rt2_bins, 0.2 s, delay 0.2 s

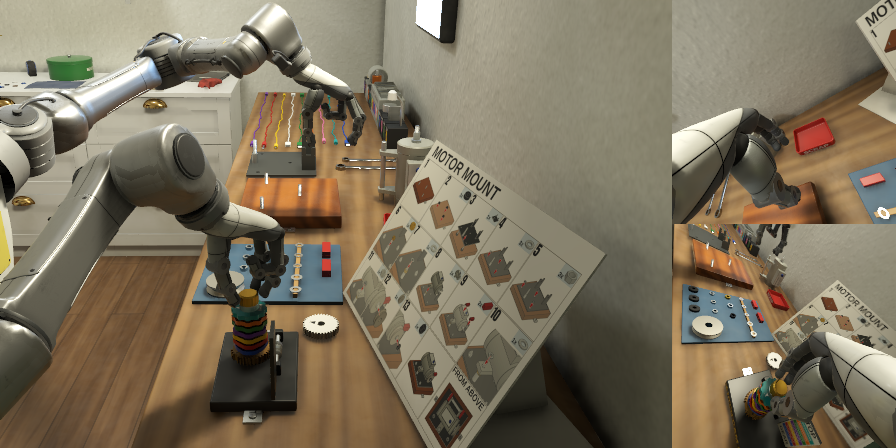R 573 -47 126, 1 2 -100, 63 78 2, 26, tips 15 28 134, 26 71 136, 6 71 135, -11 44 72. L 623 418 205, 2 0 -100, -94 -33 -2, 63, tips 12 -11 134, 26 -90 135, 7 -91 135, -11 -43 71. Base. Camera 774 -746 536, -11 91 -40, 99 13 2

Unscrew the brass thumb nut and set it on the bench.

0 128 128 128 128 128 128 245 128 133 124 127 122 126 128 123 126 128 128 126 128 128 128 128 128 128 99 128 128 128 128 128 128 128 128 128 128 128 128 128 128 128
